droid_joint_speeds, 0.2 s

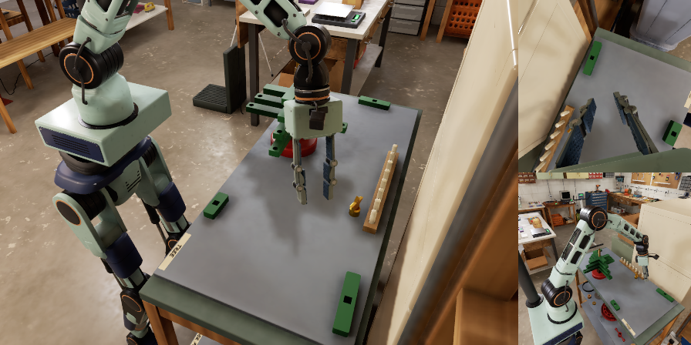R joints -9 32 -10 94 -13 44 60, 603 -55 178, 19 -24 -95, -78 -63 0, 42. Torso joints 438. Base. Camera 745 -623 707, -32 70 -64, 91 41 -1

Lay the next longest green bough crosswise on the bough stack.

[0.13, 0.62, -0.12, -0.77, 0.23, 0.31, 0.38, 0.69, 0.000, 0.000, 0.000, 0.00]
